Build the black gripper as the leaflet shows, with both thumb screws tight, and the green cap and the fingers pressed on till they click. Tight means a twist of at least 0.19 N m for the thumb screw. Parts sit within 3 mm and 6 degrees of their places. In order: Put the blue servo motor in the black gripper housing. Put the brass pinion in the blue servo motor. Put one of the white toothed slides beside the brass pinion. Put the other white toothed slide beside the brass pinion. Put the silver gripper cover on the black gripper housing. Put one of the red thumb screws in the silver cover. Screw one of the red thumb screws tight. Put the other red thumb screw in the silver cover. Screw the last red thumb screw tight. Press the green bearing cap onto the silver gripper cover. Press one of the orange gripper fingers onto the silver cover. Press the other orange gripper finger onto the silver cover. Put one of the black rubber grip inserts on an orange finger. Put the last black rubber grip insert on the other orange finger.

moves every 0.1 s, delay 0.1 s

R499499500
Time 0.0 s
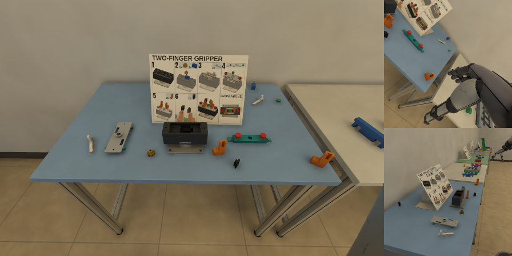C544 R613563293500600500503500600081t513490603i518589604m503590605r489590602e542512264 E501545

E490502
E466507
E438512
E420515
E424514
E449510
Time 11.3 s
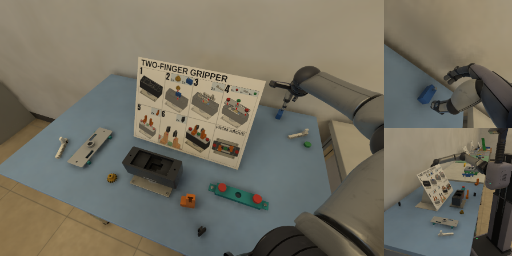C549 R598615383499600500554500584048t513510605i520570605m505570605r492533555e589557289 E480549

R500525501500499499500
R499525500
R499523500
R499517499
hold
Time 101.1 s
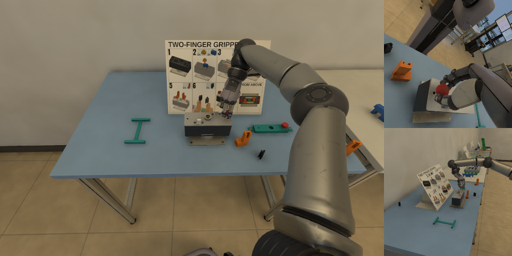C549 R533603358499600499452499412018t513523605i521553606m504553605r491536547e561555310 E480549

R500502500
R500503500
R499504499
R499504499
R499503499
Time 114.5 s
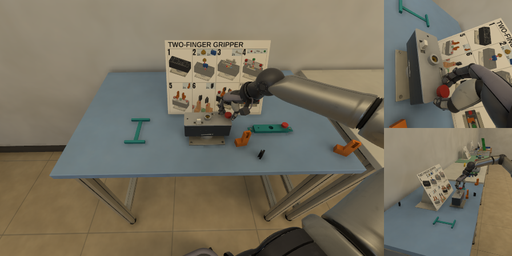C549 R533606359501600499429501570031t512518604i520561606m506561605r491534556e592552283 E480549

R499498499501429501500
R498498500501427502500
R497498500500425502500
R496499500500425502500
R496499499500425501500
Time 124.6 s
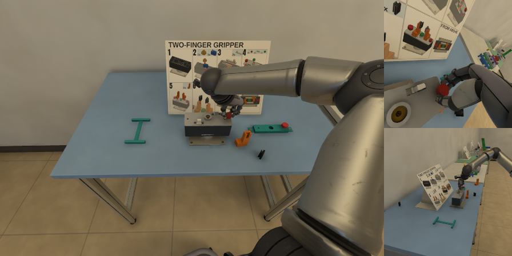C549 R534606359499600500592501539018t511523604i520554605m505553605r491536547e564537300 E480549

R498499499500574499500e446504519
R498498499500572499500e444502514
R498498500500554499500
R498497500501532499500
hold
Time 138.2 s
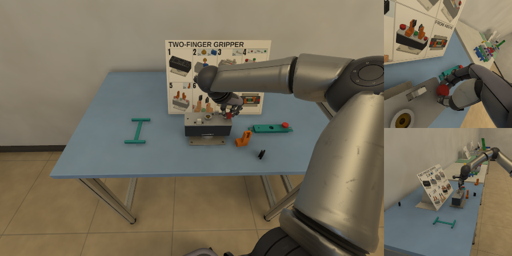C549 R534606359500600500597500525016t507524604i520552605m505555605r491536546e560536302 E480549

Rt514519494m500491496
hold
hold
hold
Rt511516495i498490497m499493497
Rt505507499i499496499m500497499
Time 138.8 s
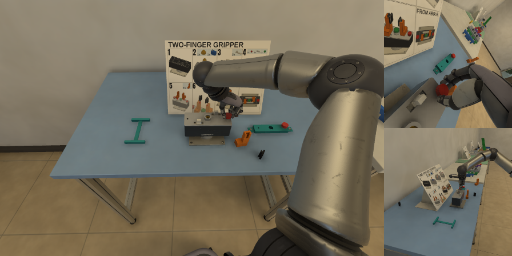C549 R534606359500600500599500510016t508525604i521553606m505554605r491536546e558537303 E480549

R499499500500500500500t500499500i500501500m500501500
Rt500498500i500502500m500502500
Rt501497500i500503500m500503500
R499499499t501496500i500504500m500504500
R499499499t503493500i499506500m500507500r500499503
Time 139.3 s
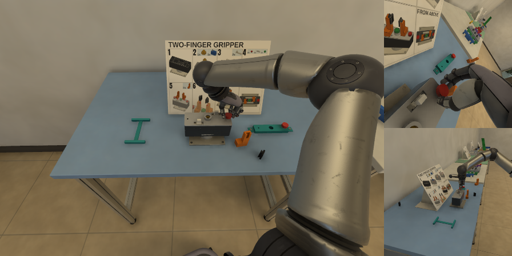C549 R534606359500600500599500510022t507522604i521556606m505557605r491536546e558537303 E480549

Rt504495500m500505500r500498505
Rt504497500m500502500r500498506
Rt503500500r500498506
hold
hold
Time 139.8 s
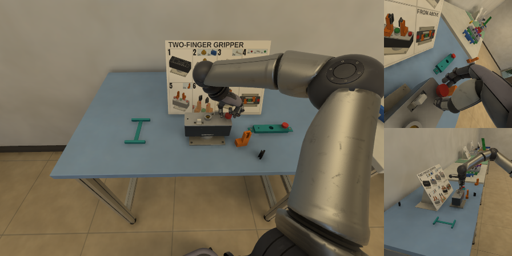C549 R534606359500600500599500510032t512517604i520561606m505561605r491533554e558537303 E480549

Rr500500501
R500499498
hold
hold
Rr500500501
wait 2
Rt501505500i500493499m500496500
hold
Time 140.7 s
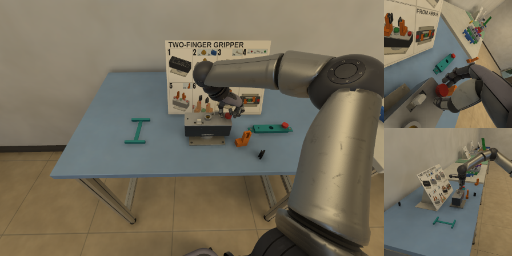C549 R534606359500600500599500510031t512517604i520561606m505561605r491533556e558537303 E480549

Rm500496500
Rt500504500i500495500m500496500
Rt500504500i500501500m500496500
R499499499500501500500t500499500m500496500
Rm500495500
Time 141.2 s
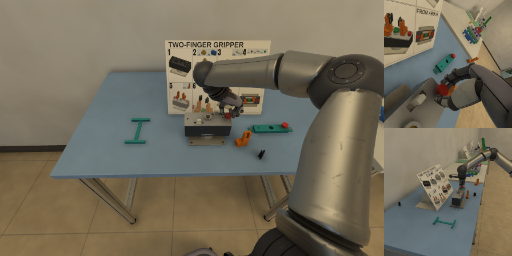C549 R534606359500600500599500510021t513522605i520556605m505555605r491533556e558537303 E480549

R499500499500503499500t500505498i499496499m500498499
R499499499500514500500t501513497i499493499m500496498r500500498
R499499499500527500500t501512498
R499499499500538500500t501513497i499494499m500495498r500500497e475503510
R499500499500543500500t502514496i499493498m500493497e467500509
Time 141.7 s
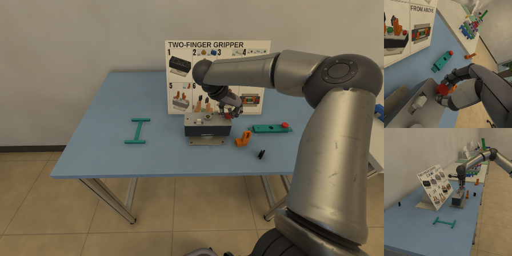C549 R534606359500600500600500493018t511524604i520555605m505554605r491533554e554538305 E480549

R499500499500544500500t504515496i499492498r500500498e463498507
R499499498500542500500t507517494i498492497m499491496r500500498e464499506
R499498499501531500500t509519494i498491497m499491496r500500498
Rt510517495m500493497r500500498
Rt512518494i498490497m500492497r500501498
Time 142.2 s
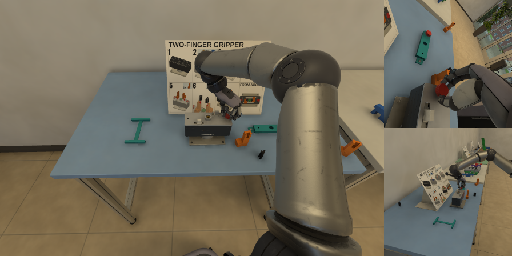C549 R534606359500600500582500443015t506526603i520553605m505553604r491533551e543537307 E480549

Rt513520493i498489497m500491497r500501498
Rt514521492m499490496r500501498
Ri497489496r500501498
Rt515520493
hold
R500498499500501500500t516520492r500501499
hold
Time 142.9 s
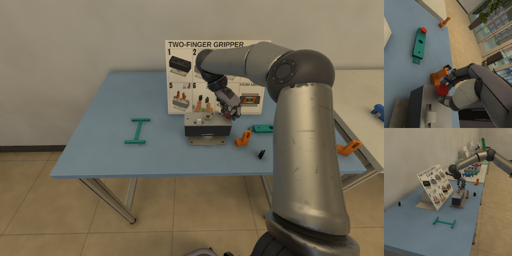C549 R534606359500600500581500441015t507526603i521553605m505553605r491536547e542537307 E480549

Rt517521492i497488496m500491496
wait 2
Rt509511497i498494498m500495498e496498499
Rt499500500i500499500m499500500
Rt500499500i500502500m500502500e493496498
R499498499500500500500t501498500i500503500m500503500
Rt502497500i500504500m500504500
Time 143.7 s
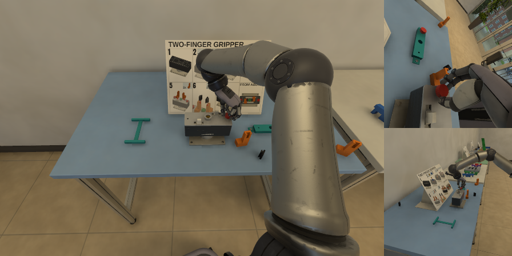C549 R534606359500600500580500441018t504524603i521554605m504555605r491536547e541537307 E480549

Rt504494500i500506500m500506500r500499502
R500499499t505494501i499505500m500504500r500498505
Rt505496501m501503500r500498506
Rr500499505
Rt502500500r500500504
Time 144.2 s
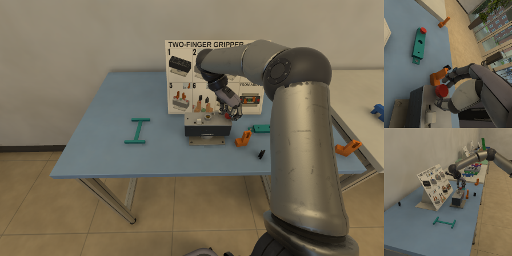C549 R534606359500600500581500441031t511517604i520561605m505561605r491534553e540536307 E480549

Rt502500500
hold
hold
R499500499
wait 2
R499499499500477500500
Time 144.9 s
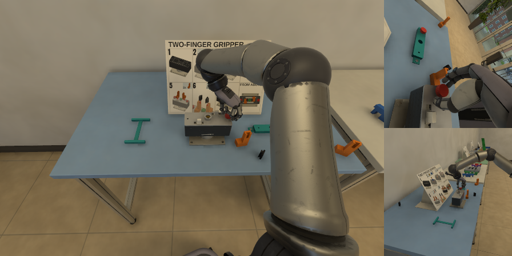C549 R534606359500600500581500441031t513517604i520561605m505561605r491534555e540536307 E480549

R499499499500454500500
R499498498500434499500e518470476
R499498498500427499500
R499498498500425500500e538475470
R499499499500424500500
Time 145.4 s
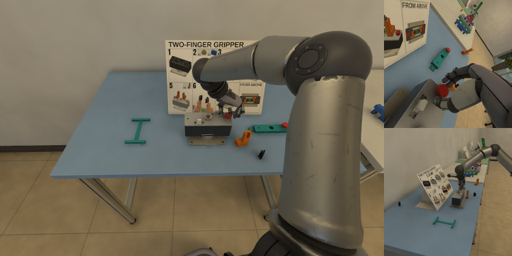C549 R534606359500600500599500514031t513517604i520561605m505561605r491534555e547527299 E480549

R498499498500424500500e554490469
R498499498500428500500t500504500i500496500m500497500
R497499498500447499500t500505500i500495500m500496500
Ri500495500
Rt500504500i500495500m500496500
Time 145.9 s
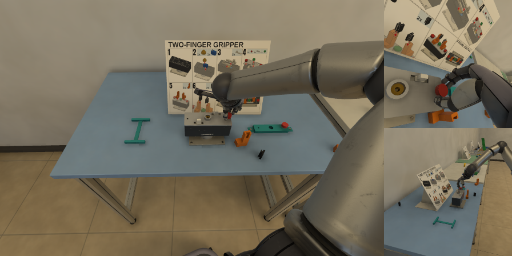C549 R533606359500600500555500584023t513521604i520557605m505558605r491534555e564525289 E480549

Rt500504500i500495500m500496500
Rt500504500i500495500m500496500
R500500499500501501500t501505499i499497499m500498499
Rt502516495i498492497m500493497r500500499
R499500499500504500500t503527489i498487495m499489495r500500498
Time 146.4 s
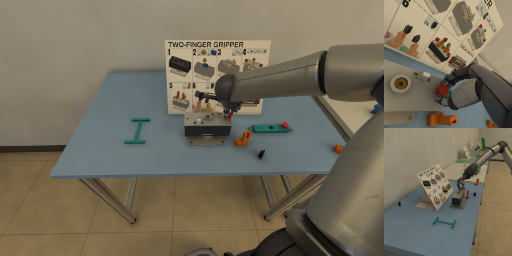C549 R534606359500600500553500585019t513524604i520554605m505555605r491534555e565525289 E480549

R500499499500517500500t503529487i498485494m499487494
R500499499500533500500t503529487i498484494m499486494r500500498e473498514
R500499499501546500500t504528488r500500498
R500499499501552500500r500500498
R501499498500555500500t509528488r500500498e462507522
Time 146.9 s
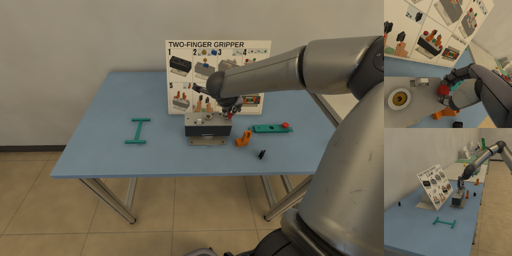C549 R534606359500600501582500557015t506525604i521551605m505555605r491534552e556524293 E480549

R501499497500555500500t512529487i497488495m499485493r500500498
R501499497500556500500e470516523
R500498497500556500500t517528487i496488495r500501498
R500498496500556500500
R500498496500553500500t520528487i496489496m500484493r500501498e481522520
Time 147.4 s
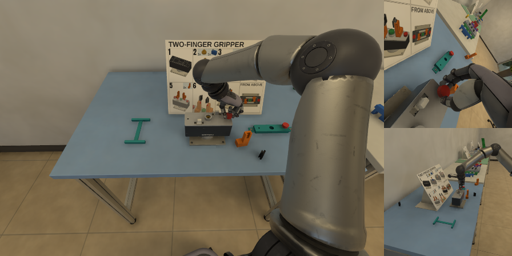C549 R534606359500600501599500487013t502527602i521549604m505555605r491535549e544529301 E480549

R499498495499539500500
R499498495499523500500t522528487r500501498
Rt523529486
hold
Rt524529486i496488495m498483492
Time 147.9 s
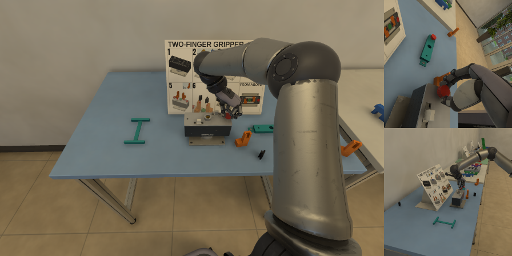C549 R534606359500600501590500456013t502527602i521549604m507555605r491536547e540534304 E480549

hold
Rt515523491i497491496m498487494
Rt507508499i499497499m499495499
Rt500499500i500501500m500501500
Rt501498500i500502500m501502500
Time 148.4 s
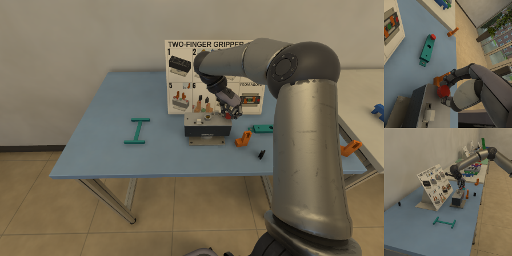C549 R534606359500600501590500456014t500526603i521550604m506556605r491536547e540534305 E480549

Rt501497500i500504500m501503500
Rt501496500i500503500m500504500
R499499499500500500500t505492501i500507500m499506500r500499504
Rt508494502i499508500m499502500
Rt509496501i498507500r500500505
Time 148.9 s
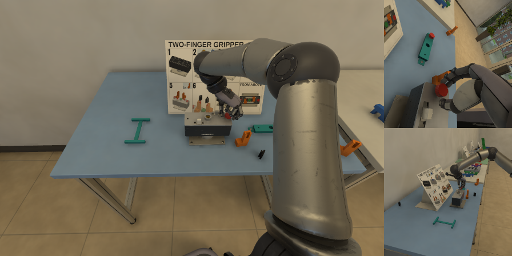C549 R534606359500600500589500455029t505519603i521559605m506562605r491535549e540534305 E480549

Rt506499501i498503500m499499500r500499505
Rt504500500i499500500
R499498499r500499503
R499490499
R499482499
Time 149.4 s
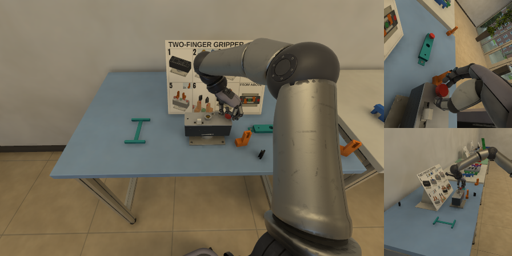C549 R534605359500600500589500455031t512518604i520561605m505561605r491534555e540534305 E480549

R499476499
R499476499
R499482499r500499501
hold
hold
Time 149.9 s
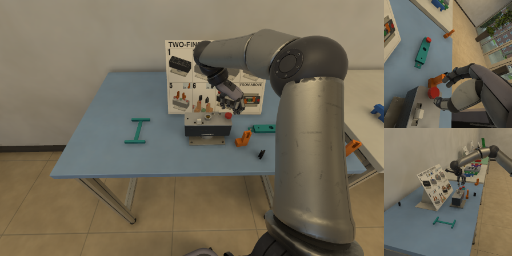C549 R534598359500600500589500455031t512518604i520561605m505561605r491534555e540531304 E480549

hold
hold
R499498498 B503503500
B510511500
B521522501
B531532502
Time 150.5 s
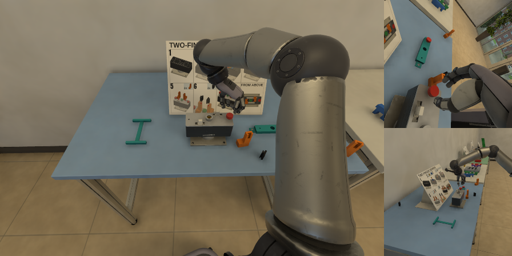C549 R533597359500600500589500455031t512518604i520561605m505561605r491533556e540531303 E480549

R495500502 B538539502
B540542502
B540541502
B536537502
B529530501
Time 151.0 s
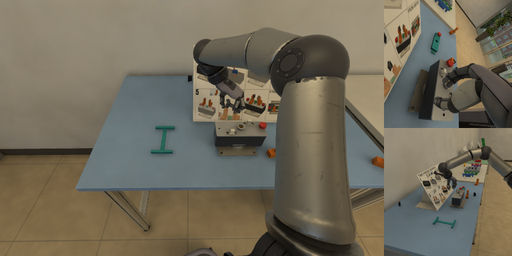C549 R534597359500600500589500455031t512518604i520561605m505561605r491533556e543531302 E480549

B518519500
B507508500
hold
hold
hold
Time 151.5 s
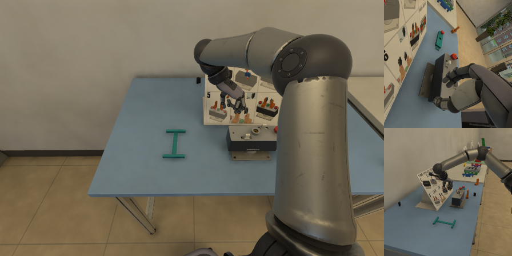C549 R534597359500600500589500455031t512518604i520561605m505561605r491533556e540530303 E480549

hold
hold
hold
hold
hold
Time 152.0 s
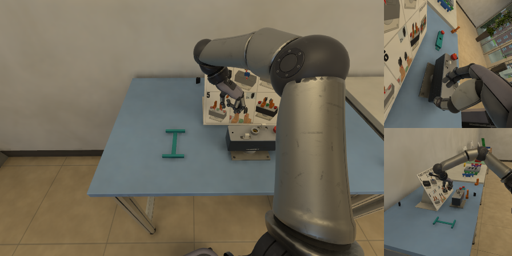C549 R534597359500600500589500455031t512518604i520561605m505561605r491533556e540531303 E480549

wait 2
R501498499500499500500
R506497500499497501500
R512495500498494502500e516500498
R519493501497490504500e526501497
R527491501496486505500e536503495
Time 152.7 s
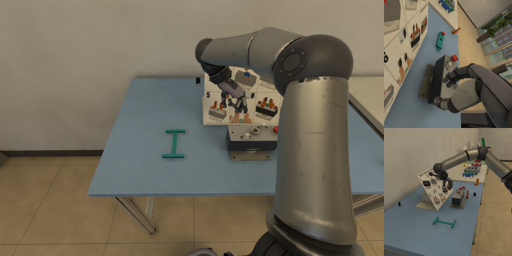C549 R535597359499600499590500457031t512518604i520561605m505561605r491533556e542531303 E480549

R534490502495482506500e544505492
R539489502495478507500e551508489
R544488501496474508500e557512486
R548487501497472508500e561517482
R551487500499470507500e563524479
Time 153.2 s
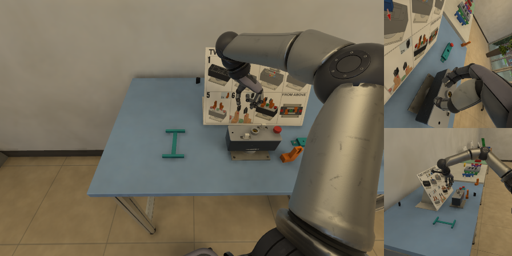C549 R550593360491599491598508485031t512518604i520561605m505561605r491533556e564534298 E480549

R553488499500470505500e563531476
R554489498502470504500e561538474
R555490497504471502500e557545472
R555491495506473501500e551550471
R555492493507475499500e544555472
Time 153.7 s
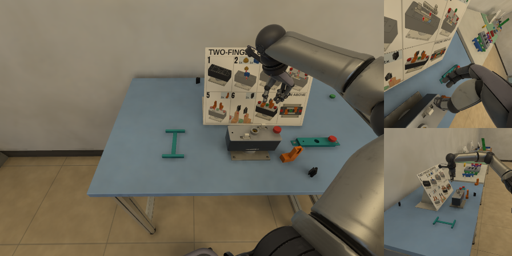C549 R569589359488598488597515521031t512518604i520561605m505561605r491533556e583545290 E480549

R554494491508479497500e537556471
R551497488508482496500e529557474
R548500487507486495500
R543502485506489495500
R537504485504493495500
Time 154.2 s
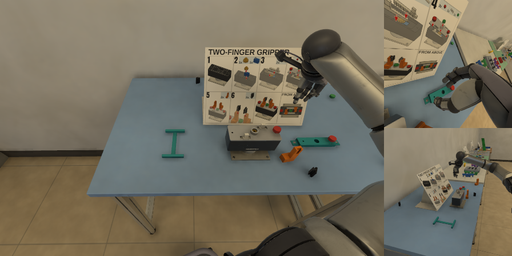C549 R590587356493600495587508549031t512518604i520561605m505561605r491533556e597566279 E480549

R531504486503495495500
R525504488502497496500
R518504490502498497500
R511502493501499498500
hold
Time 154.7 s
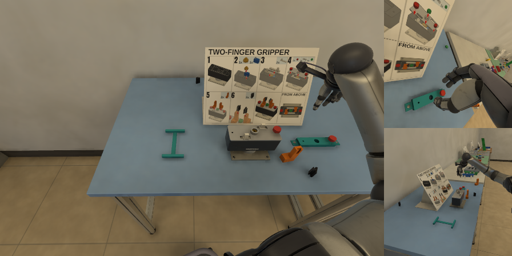C549 R603588351499600500583501556031t512518604i520561605m505561605r491533556e599582274 E480549

hold
hold
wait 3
R498500501
hold
hold
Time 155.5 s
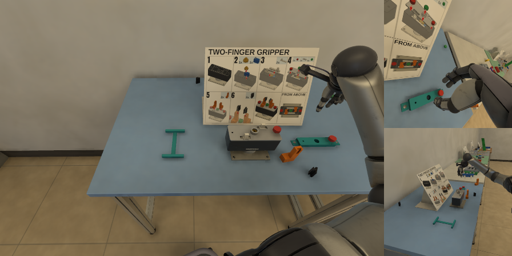C549 R604589351500600500583500556031t512518604i520561605m505561605r491533556e599584274 E480549

R499499500
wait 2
R508508498500496500500t501497500i500502500m500503500e502506492
R518518498500492500500e503514485
R532532496500486500500m500502500e505520475
R542540495500482499500e504525470
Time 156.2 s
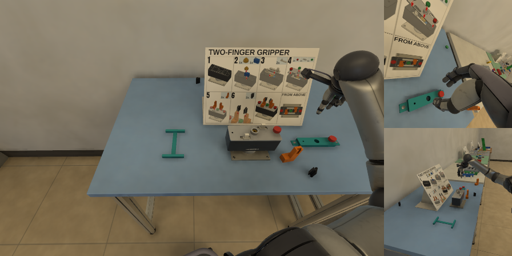C549 R609593350499600500578501562036t513515604i520563605m505564605r491533556e600587270 E480549

R549546493500479499500e502527469
R552549493501478499500
R551550493501479499500
R547548494501480499500
R536542495501484499500
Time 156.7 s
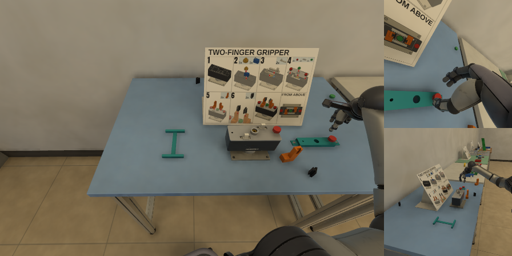C549 R628613348500600500558500582036t513515604i520563605m505564605r491533556e600596260 E480549

R524534496500489500500
R512522497
R505511499
hold
hold
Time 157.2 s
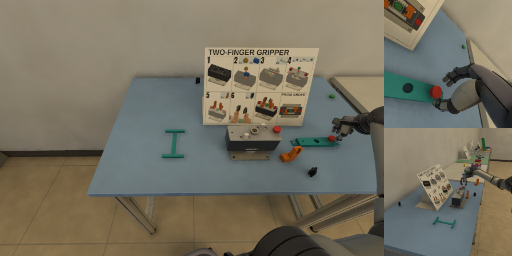C549 R635622347500600500549500587036t513515604i520563605m505564605r491533556e600598259 E480549

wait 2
R497503500
R496507499501500499500
R496511499e497509498
R497512499
R498509500
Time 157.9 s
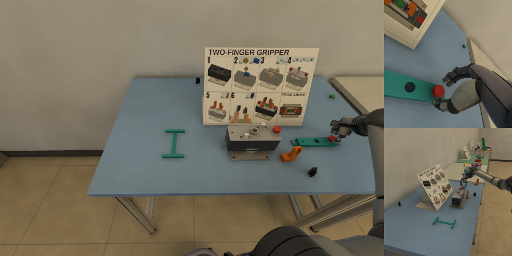C549 R634624347501600500549499587036t513515604i520563605m505564605r491533556e599600258 E480549

hold
hold
Rt500504500i500497500m500496500
Rt500505500i500496500m500495500
Ri500496500m500495500
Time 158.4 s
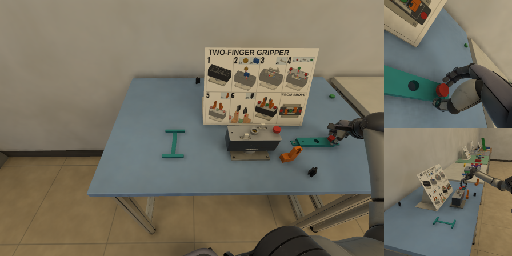C549 R634626347501600501549499587033t513516604i520562605m505562605r491533556e599601257 E480549

Rt500504500i500496500m500495500
Ri500496500m500495500
Rt500503500i500496500m500495500
Rt500503500i500496500m500495500
Ri500496500m500497500
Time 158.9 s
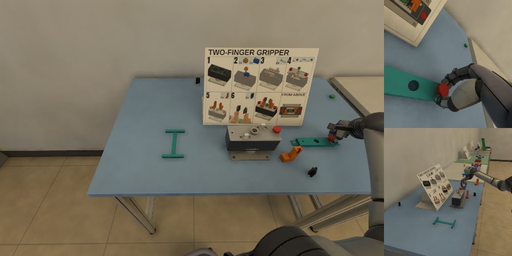C549 R634626347501600501549499587022t513521604i520556605m505555605r491533556e599601257 E480549

Rt499498500i500496500m500501500
Rt500503500i499500500m500498499
Rt500507498i500499499m500496498r500501498
R499500500t501510498i500498499m500495498r500500497
Rt500508498
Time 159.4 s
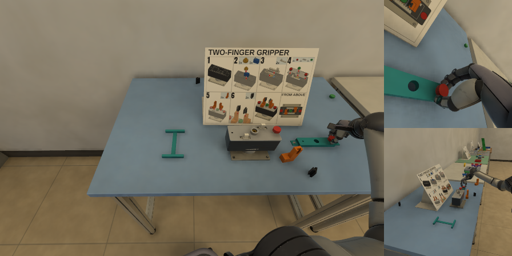C549 R634626347501600501549499587020t513522604i520555605m505554605r491534555e599601257 E480549

Ri499496500m500495499r500500498
Rt500508498i499496499r500500498
Rr500500498
Rr500500498
Rr500500498
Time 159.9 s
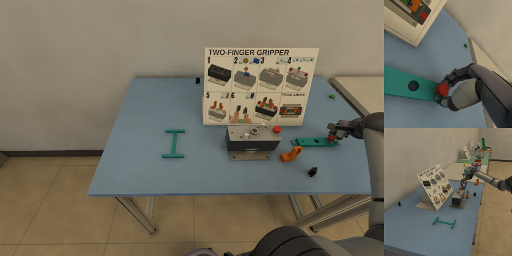C549 R634626347501600501549499587019t513522604i520554605m505553606r491534552e599601258 E480549

R499499500t501509498m500495498r500501498
R499497500r500501498
R499487500r500501498
R498476500t501510498
R496467500500497500500r500501498
R492466499500493500500
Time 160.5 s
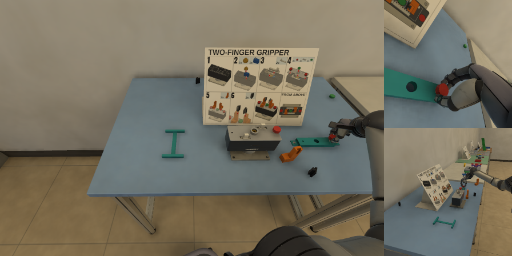C549 R634624347501600501549499587019t513522604i520554605m506553605r491535548e599600258 E480549

R486471499500487500500i499495499r500501499
R481479498499482500500m499494498
R477485499499478500500e500500501
R475489499500475500500t500511498e499503501
R474490499500474500500e499503502
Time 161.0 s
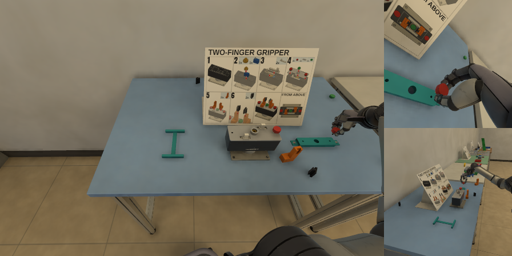C549 R628613347501600500531500595019t514522604i519554605m505553605r491536547e600598259 E480549

R473490498500474500500
R473490498500474500500
R473490498500474500500
R473490499500474500500
R473490498500474500500
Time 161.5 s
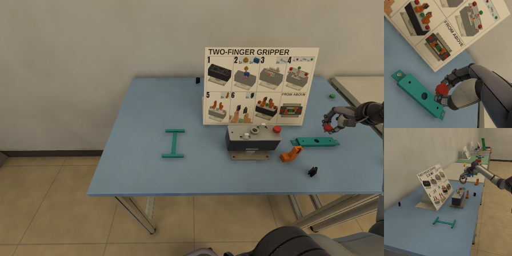C549 R618609346501600500496500600018t514523605i519554605m505553605r491536547e600597259 E480549

R473490499500474500500
R473490498500474500500t499511497
R474490498500474500500
R474490498499474500500
R473490499499474501500
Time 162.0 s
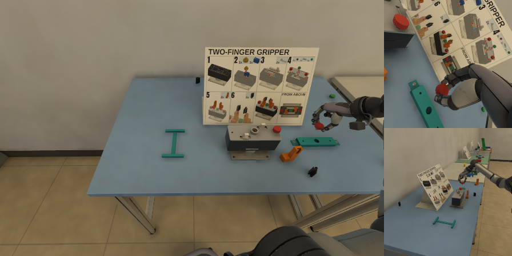C549 R608605346501600501461500592018t513523605i519554605m505553606r491536547e601594262 E480549

R473490499499474500500
R473490499500474500500
R473490498500474500500
R474490498500474500500
R474490498500474500500
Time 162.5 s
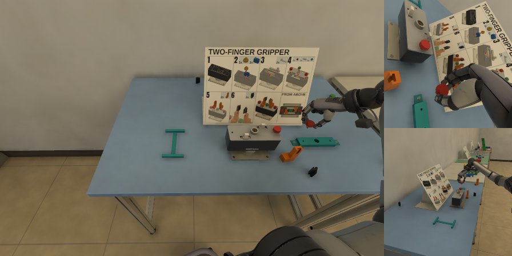C549 R599602345501600500434500575018t513523605i519554605m505553606r491536547e601590265 E480549

R473491498500474500500
R473490498500474500500
R473490498500474500500
R473490498500474501500
R474490498500474501500
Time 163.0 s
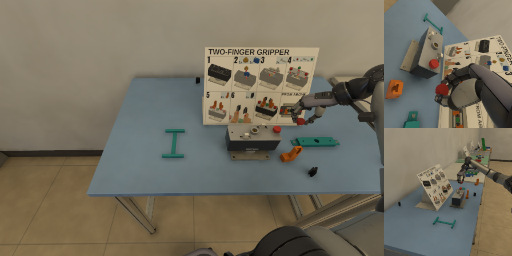C549 R589599345501600501412501547018t513523605i519554605m505553606r491536547e601584269 E480549

R473491498499474500500
R473491498499474500500
R473492498500474500500
R473494498500474500500
R474496498500474500500
